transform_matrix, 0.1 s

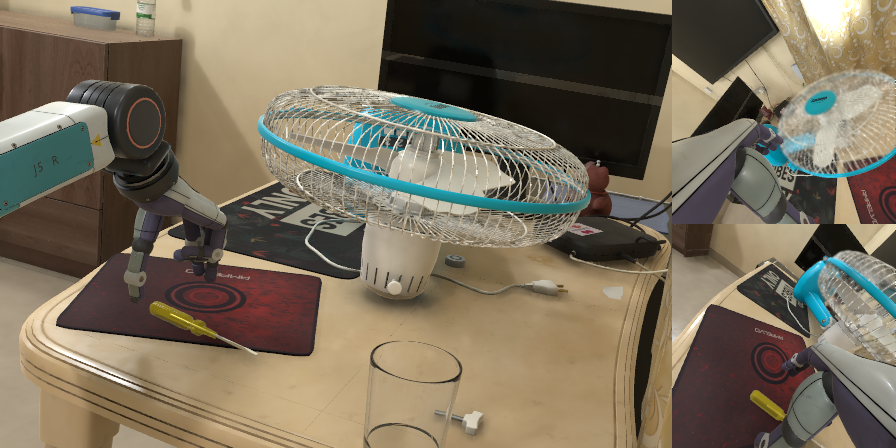R 484 -239 53, 0 0 -100, 86 52 0, 86, tips 15 -3 122, 24 98 121, 6 99 123, -8 32 78, -18 32 70. L 604 -63 382, 0 0 -100, -100 0 0, 93, tips 15 10 122, 21 -103 119, 4 -105 123, -13 -106 119, -28 -102 98. Camera 267 -1095 402, 41 86 -29, 91 -40 12
right matrix: -0.515 0.857 0.001 0.484 0.857 0.515 0.000 -0.239 0.000 0.001 -1.000 0.053; gripper: 0.086; thumb: 0.015 -0.003 0.122; index: 0.024 0.098 0.121; middle: 0.006 0.099 0.123; ring: -0.008 0.032 0.078; little: -0.018 0.032 0.070
left matrix: 0.001 -1.000 -0.001 0.604 -1.000 -0.001 0.001 -0.063 -0.001 0.001 -1.000 0.382; gripper: 0.093; thumb: 0.015 0.010 0.122; index: 0.021 -0.103 0.119; middle: 0.004 -0.105 0.123; ring: -0.013 -0.106 0.119; little: -0.028 -0.102 0.098

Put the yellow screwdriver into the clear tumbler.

right matrix: -0.516 0.857 0.000 0.484 0.857 0.516 0.001 -0.238 0.000 0.001 -1.000 0.051; gripper: 0.080; thumb: 0.015 0.001 0.122; index: 0.024 0.094 0.122; middle: 0.006 0.095 0.123; ring: -0.009 0.032 0.077; little: -0.017 0.032 0.071
